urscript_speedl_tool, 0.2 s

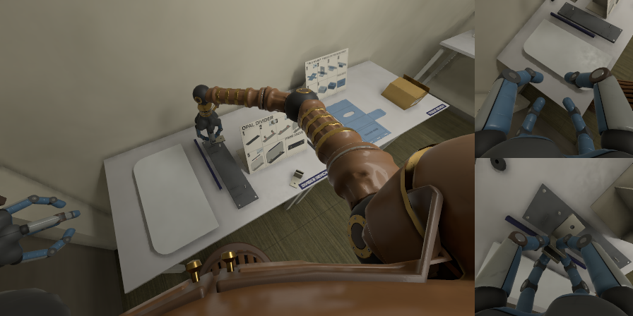R -147 770 637, 1 100 -1, 37 -1 -93, 34, tips 0 -26 178, 19 0 176, 0 28 178, -19 0 177. L -520 540 132, 22 79 57, 90 -38 19, 65, tips 0 42 178, 42 0 179, 0 -42 179, -42 0 179. Base. Head -14 57. Camera 922, 0 84 54, 100 0 0

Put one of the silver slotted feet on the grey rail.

speedl(in_tool([-0.026, -0.043, 0.162, 0.03, 0.00, -0.34]), a=5) # right
rq_move(230) # right
set_thumb([0.000, 0.000, 0.000]) # right
set_index([0.000, 0.000, 0.000]) # right
set_middle([0.000, 0.000, 0.000]) # right
set_ring([0.000, 0.000, 0.000]) # right
speedl(in_tool([0.000, 0.000, 0.000, 0.00, 0.00, 0.00]), a=5) # left
rq_move(170) # left
set_thumb([0.000, 0.000, 0.000]) # left
set_index([0.000, 0.000, 0.000]) # left
set_middle([0.000, 0.000, 0.000]) # left
set_ring([0.000, 0.000, 0.000]) # left
set_base([0.000, 0.000, 0.00])
set_head([0.00, 0.00])
